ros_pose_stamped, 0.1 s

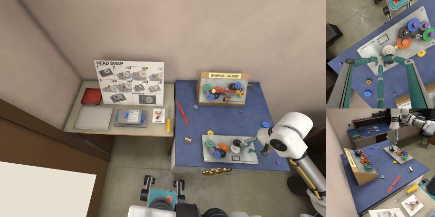R 419 -413 88, 0 0 -100, 84 54 0, 22, tips 0 -18 200, 15 8 200, -15 9 199. Base. Camera 189 -2 828, 47 7 -88, 13 -99 -1
pose: {position: {x: 0.4188, y: -0.4130, z: 0.0878}, orientation: {x: 0.477, y: 0.879, z: 0.002, w: 0.000}}
gripper: {position: 0.0221}
thumb: {thumb_x: 0.0000, thumb_y: -0.0176, thumb_z: 0.1997}
index: {index_x: 0.0147, index_y: 0.0085, index_z: 0.1999}
middle: {middle_x: -0.0153, middle_y: 0.0089, middle_z: 0.1991}
base: {forward: 0.0000, left: 0.0000, turn_left: 0.000}

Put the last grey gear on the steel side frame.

pose: {position: {x: 0.4198, y: -0.4133, z: 0.0863}, orientation: {x: 0.477, y: 0.879, z: 0.002, w: 0.000}}
gripper: {position: 0.0220}
thumb: {thumb_x: 0.0000, thumb_y: -0.0170, thumb_z: 0.1993}
index: {index_x: 0.0147, index_y: 0.0083, index_z: 0.1999}
middle: {middle_x: -0.0154, middle_y: 0.0091, middle_z: 0.1990}
